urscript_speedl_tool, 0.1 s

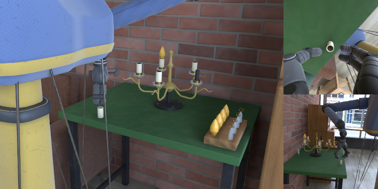R -179 451 1219, -1 100 -1, 8 -1 -100, 48, tips 0 -36 159, 15 34 160, -15 34 160. Base. Camera 520, 1 32 95, 100 -2 0

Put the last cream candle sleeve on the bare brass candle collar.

speedl(in_tool([0.004, -0.006, 0.062, 0.00, 0.00, 0.00]), a=5)
rq_move(183)
set_thumb([0.000, 0.040, 0.001])
set_index([0.000, -0.041, 0.001])
set_middle([0.000, -0.041, 0.001])
set_base([0.000, 0.000, 0.00])
